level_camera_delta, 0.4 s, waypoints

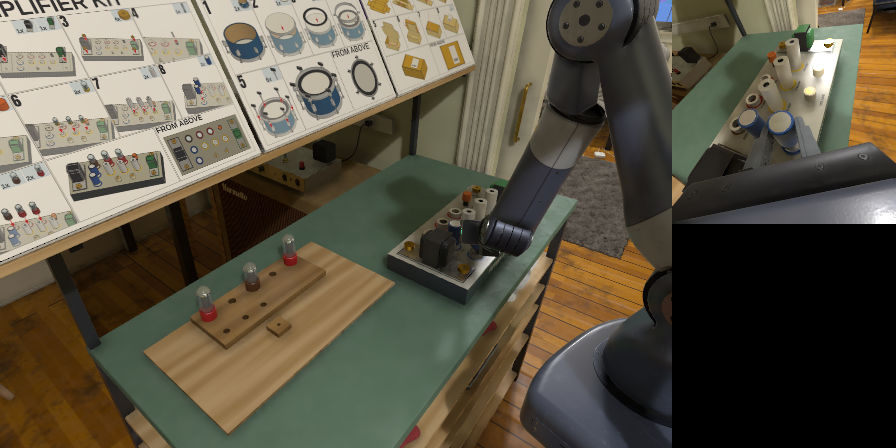R 306 534 785, 12 57 81, 99 0 -15, 32. Base. Camera 647, -1 54 84, 100 2 0

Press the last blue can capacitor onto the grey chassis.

R500510499500500500488
